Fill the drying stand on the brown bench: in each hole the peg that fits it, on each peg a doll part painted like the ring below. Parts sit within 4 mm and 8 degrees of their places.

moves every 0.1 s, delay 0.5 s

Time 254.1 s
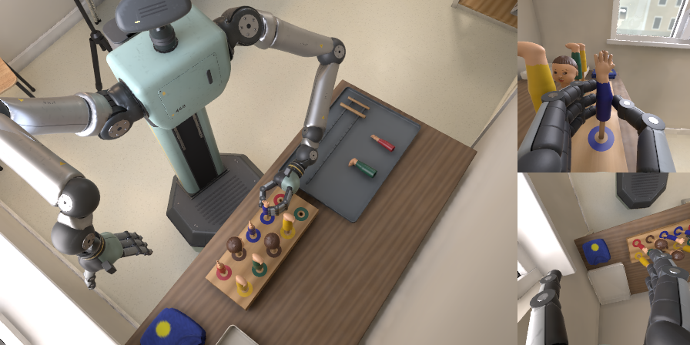C564 R402747315500600500578500563126t500425645i523574647m500574647r477574647e353671372 L492831380439503421421502561019t500520645i523482646m500483647r477483647e550785502

hold
hold
hold
Lt500494498i500504499m500504499r500504499
Lt500501500i500501500m500501500r500501500
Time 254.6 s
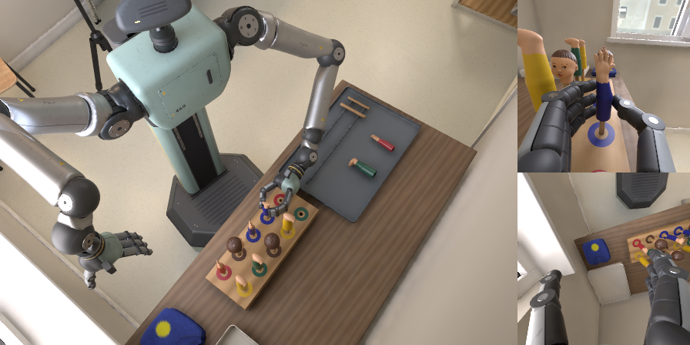C564 R402747314500600500578500563126t500425645i523574647m500574647r477574647e353671372 L492833380439503421421502561019t500520645i523482646m500483647r477483647e549786501

Li500499500m500499500r500499500
hold
Lt500500499i500498500m500498500r500498500
Lt500501500i500498500
Lt500505500i500495500m500495500r500495500
Lt500505500i500495500m500495500r500494500
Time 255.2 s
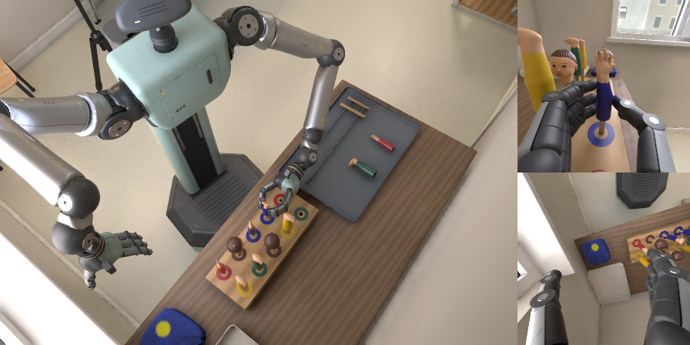C564 R402747314500600500578500563126t500425645i523574647m500574647r477574647e353671372 L492833380439503421421502561023t500522645i523481646m500482647r477482647e549786501

Lt500504500i500497500
hold
L502499504t500502500i500498500m500497499r500497499
L505499508500501499500
L510498515501503495500m500498500
L515497522501506491500r500499500
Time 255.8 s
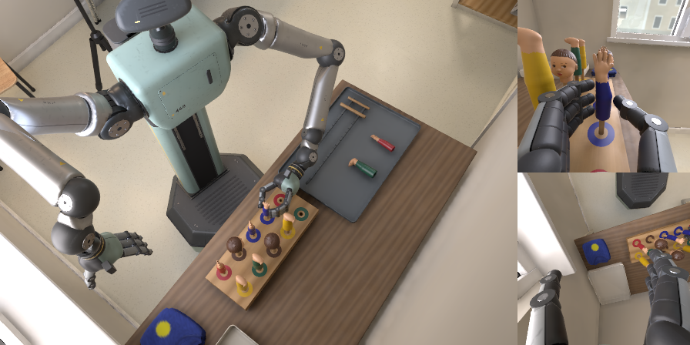C564 R402747314500600500578500563126t500425645i523574647m500574647r477574647e353671372 L492833380439504421421502561031t500525645i523476646m500477647r477477647e549786501

L519496528501509488500
L523495534502511486500
L526495537502511485500t500497500i500503500m500503500r500503500
L527496538502511484500t500495500i500505500m500505500r500504500e509465516
L526496538502512484500m500505500r500504500e507465515
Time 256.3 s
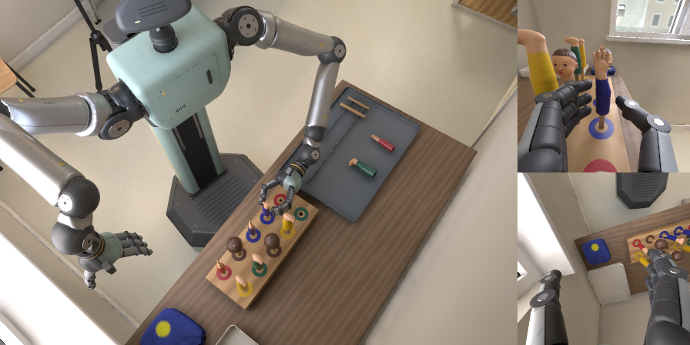C564 R402747314500600500578500563126t500425645i523574647m500574647r477574647e353671372 L495833384437507423423506563036t500527645i523474646m500474646r477474646e552781505

L525496537503512484500t500495500i500505500m500505500r500504500
L526498538503512484500t500496500i500504500m500504500r500504500
L525499538502512485500t500499500i500500501m500501500r500499500
L526499539502512484500t500496499i500502500m500502500r500501500
L526500538503512484500t500499500
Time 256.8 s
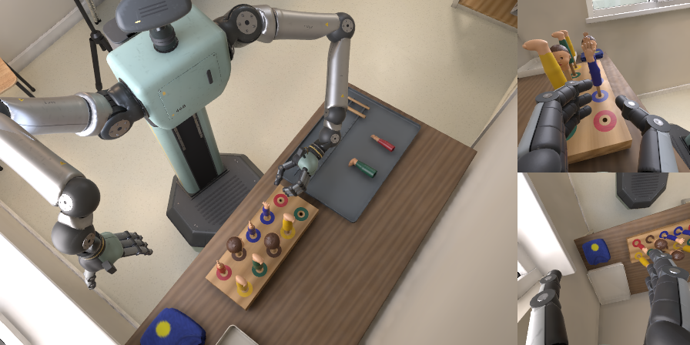C564 R402747315500600500578500563126t500425645i523574647m500574647r477574647e353671372 L510831405428530438443525578029t500524645i523477646m500477647r477477646e557762515

L525501538503512484500r500501500
L525502538503512484500t500494499i500504499m500504499r500503500
L525502538502511484500t500500501i500501500m500501500r500501500
L525503538502512484500t500499500
L524504538503512484500t500502500i500499500m500499500r500501500
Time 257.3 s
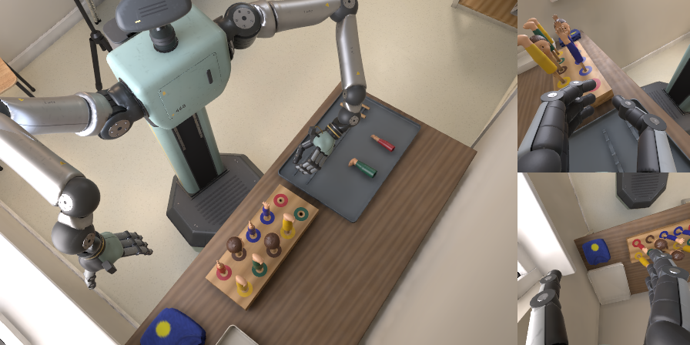C564 R402747315500600500578500563126t500425645i523574647m500574647r477574647e353671372 L525831425429553454469535588022t500520644i523481647m500481647r477479646e557750523

L524504537503511484500t500502500i500499500m500499500
L525505537503511483500
L525506538503512483500
L523506537503512484500
L523507536502511484500
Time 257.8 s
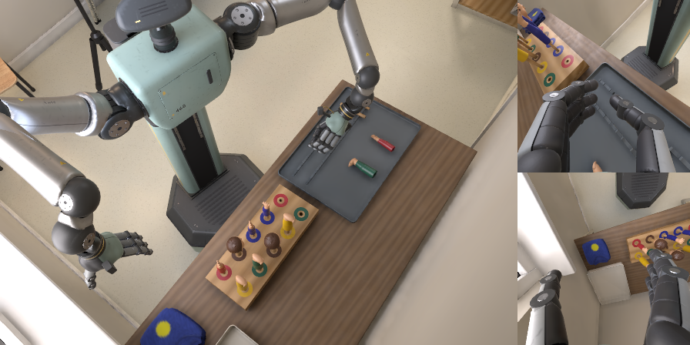C564 R402747315500600500578500563126t500425645i523574647m500574647r477574647e353671372 L540833446440574470499537593019t500519645i523483646m500483646r477480646e555745529

L523508537502511484500
L522509537503511484500
L522510536503511484500
L523512536502511484500
L521513534502510485500e486499516
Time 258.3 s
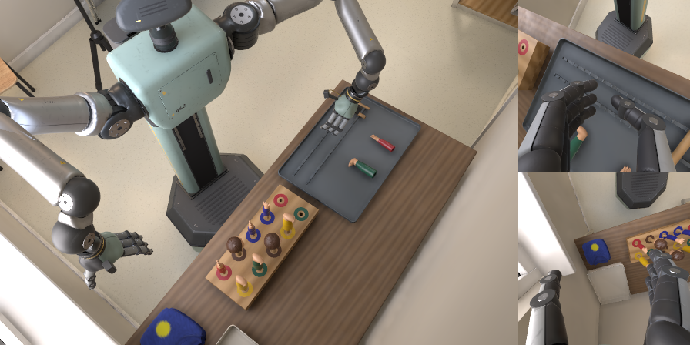C564 R403747315500600500578500563126t500425645i523574647m500574647r477574647e353671372 L553836464458589482526531592021t500520645i523482646m500482646r477481646e551742538

Re503501501 L518512530502509486500e487501515
L514510524502508488500
L510508517501506491500
L505506511501503495500
L503503505501501497500
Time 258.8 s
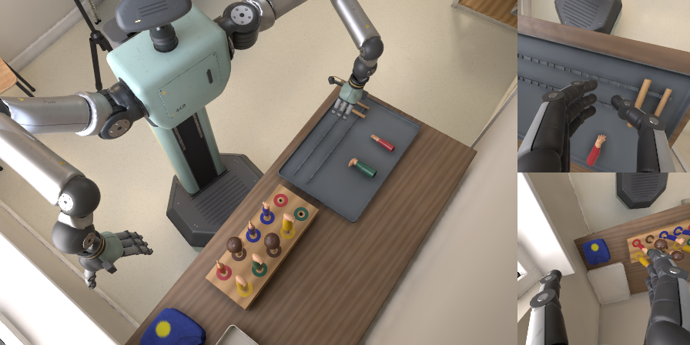C564 R403747315500600500578500563126t500425645i523574647m500574647r477574647e353672372 L567843483483598491551517584021t500520645i523482646m500482646r477481646e544740547

L501501502
hold
hold
hold
hold
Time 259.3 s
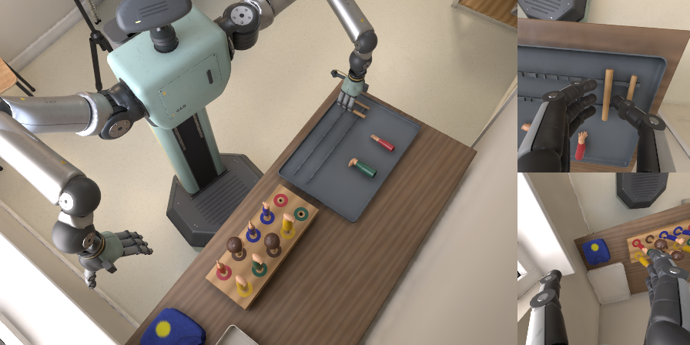C564 R403747315500600500578500563126t500425645i523574647m500574647r477574647e353672373 L575848493498600495562505578021t500520645i523482646m500482646r477481646e540740551

hold
L498499500
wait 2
L499499500
hold
L499501500
L499507500
L499513501
L499515501
L500515501
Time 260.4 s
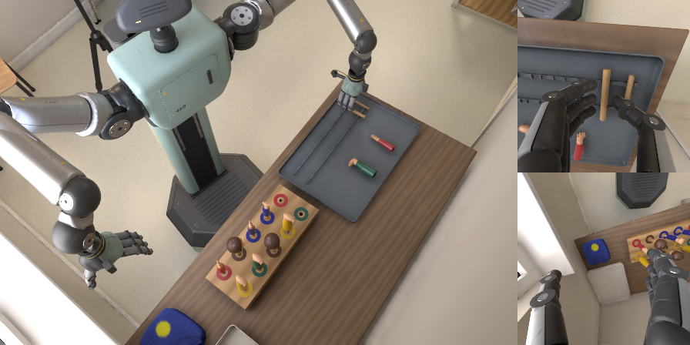C564 R403747315500600500578500563126t500425645i523574647m500574647r477574647e353672373 L574848493499600495562505579021t500520645i523482646m500482646r477481646e540740551

L499511501
L499506501
hold
hold
Lt500499500i500501500m500501500r500501500
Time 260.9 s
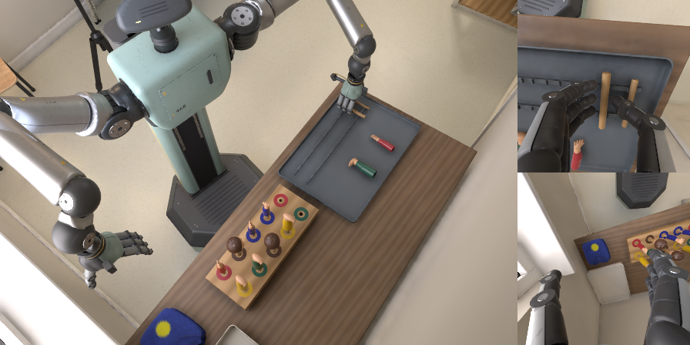C564 R403747315500600500578500563126t500425645i523574647m500574647r477574647e353672373 L575855494498600495562505579021t500520645i523482646m500482646r477481646e543741549

Lt500496500i500505500m500505500r500504500
hold
Lt500496500i500505500m500505500r500504500
Lt500496500i500505500m500505500r500504500
Lt500496500i500505500m500505500r500504500
Lt500501500i500505500m500505500r500504500
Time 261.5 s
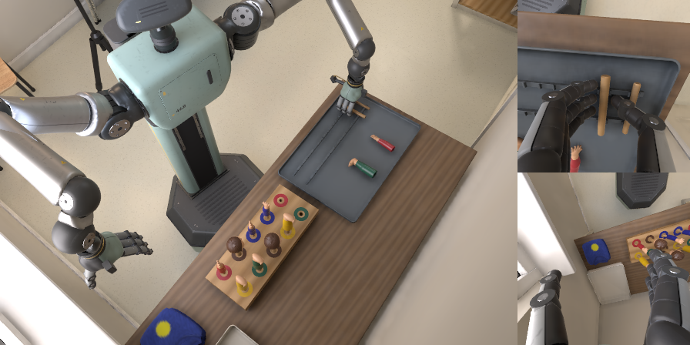C564 R403747315500600500578500563126t500425645i523574647m500574647r477574647e353672373 L575856494499600495562505578017t500519645i523484647m500484647r477483646e543741548

Li500501500m500499500r500504500
Lt500496499i500502499m500502499r500501500
Lt500490497i500504498m500504498r500501499
Lt500486495i500506497m500507497r500503498
L499496500t500488495
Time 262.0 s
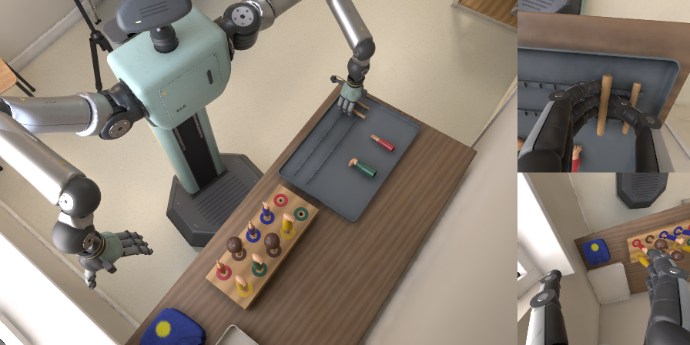C564 R403747315500600500578500563126t500425645i523574647m500574647r477574647e353672373 L574856494499600495562505578010t500516645i523489647m500488647r477487647e543741548

L499492500i500506498r500506498
L499487500
L499485501
L499489500
hold
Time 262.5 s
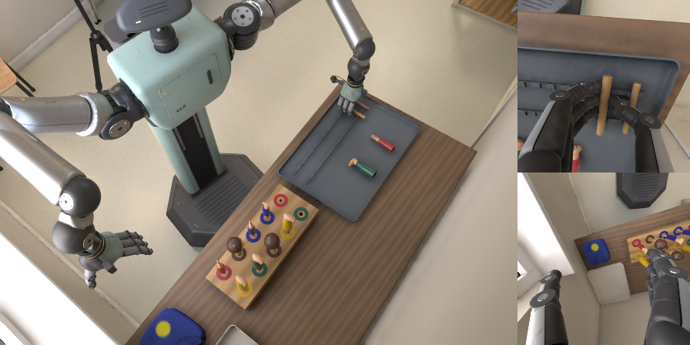C564 R403747315500600500578500563126t500425645i523574647m500574647r477574647e353672373 L575855493499600495562505578008t500514644i523490646m500489647r477488646e543741548

hold
hold
L497491495499497504500
L494483488499493509500
L491478479499491512500
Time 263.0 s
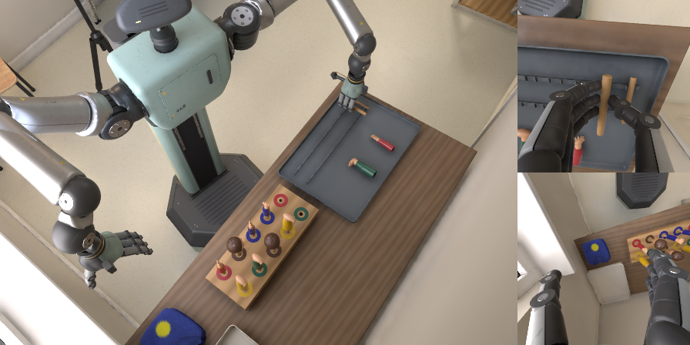C564 R402747315500600500578500563126t500425645i523574647m500574647r477574647e353672373 L574851493499600495562505578008t500514644i523489647m500489647r477488646e541740550

L489477472498490515500
L488479469498490515500
L487481468499490515500
L486483466499490516500
L486486466498489515500e516502478
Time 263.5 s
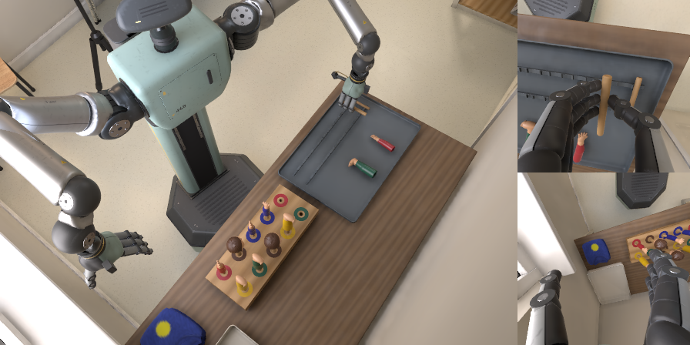C564 R403747315500600500578500563126t500425645i523574647m500574647r477574647e353672373 L572845488488599493554513583008t500514644i523489647m500489647r477488646e544740547

L485488465498489515500e514499479
L484489465498489515500
L485490464498489515500
L485492465498490516500
L485492465498490516500
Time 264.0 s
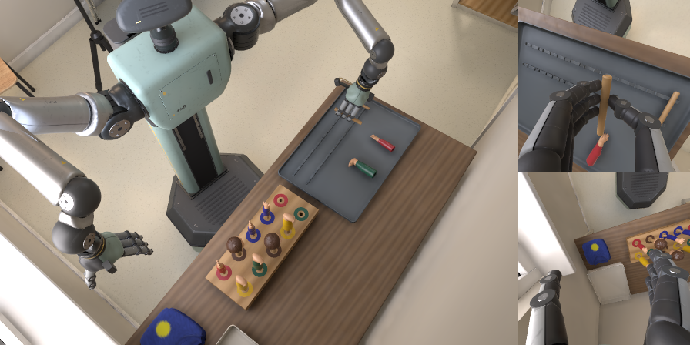C564 R403747315500600500578500563126t500425645i523574647m500574647r477574647e353671373 L563835468460590485528528592008t500514644i523489647m500489647r477488646e551742536

L485493465498489515500
L485493464498489515500
L485494464498489515500
L485495464498489515500
L484496464498489515500
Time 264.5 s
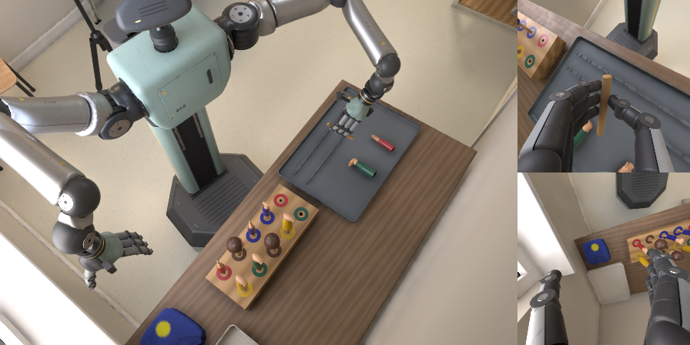C564 R403747315500600500578500563126t500425645i523574647m500574647r477574647e353671373 L555830451442577474503534594008t500514644i523489647m500489647r477488646e557744525

L484496465497489514500
L484496465497489515500
L483497464498489515500
L484498464498489514500
L483498464497489515500e497520494
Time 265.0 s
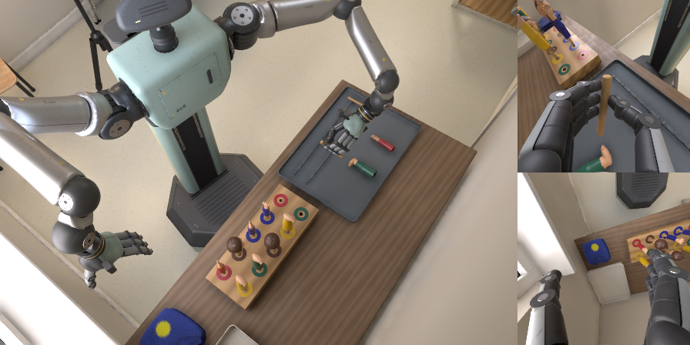C564 R403747315500600500578500563126t500425645i523574647m500574647r477574647e353671373 L545827428428555458472532590008t500514644i523489647m500489647r477488646e559749518

L483499465497489515500e496521494
L482500464498488515500
L482502464498488515500t500490496i500507497
L482503465498489515500
L481505466498489514500
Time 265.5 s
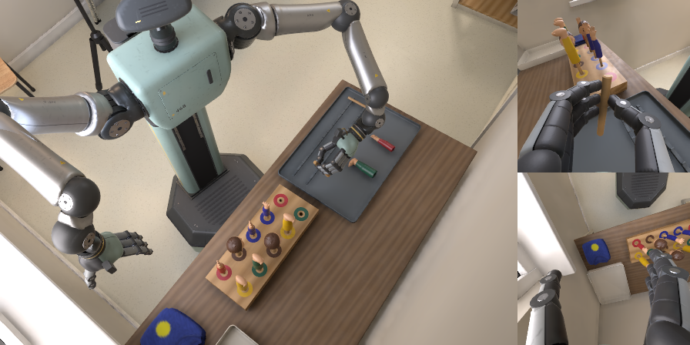C564 R402747315500600500578500563126t500425645i523574647m500574647r477574647e353671373 L537826410425535444449523583008t500514644i523489647m500489647r477488646e559759514

L482506470498489513500
L485507475498490512500
L489506483499492509500
L492505490499494506500
L495503494
